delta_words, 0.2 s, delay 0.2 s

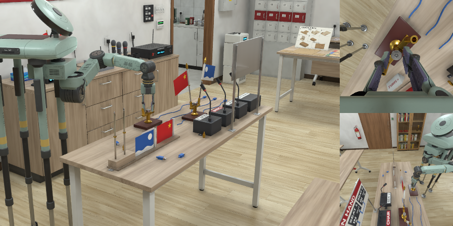R -120 733 2371, 0 100 0, 100 0 8, 34. Base. Camera 1625, 0 31 95, 100 -1 0

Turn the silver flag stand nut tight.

R up 1 ccw 12 B500500500
